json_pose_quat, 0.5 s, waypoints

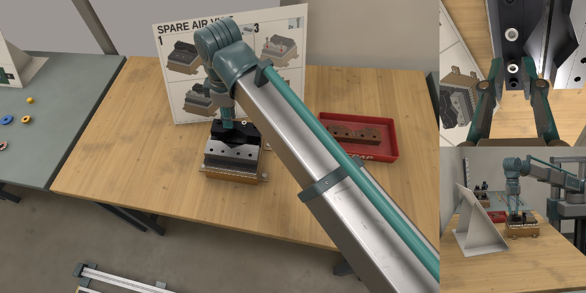R 614 -564 127, 0 0 -100, -2 100 0, 21. Base. Camera 480 -184 638, 23 -48 -84, -96 -24 -12
{"arm": {"position": [0.614, -0.564, 0.127], "rotation": [0.000, -0.010, 1.000, 0.002], "gripper": 0.021}, "base": [0.000, 0.000, 0.000]}

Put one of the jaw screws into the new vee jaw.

{"arm": {"rotation": [0.001, -0.010, 1.000, 0.001], "gripper": 0.001}}
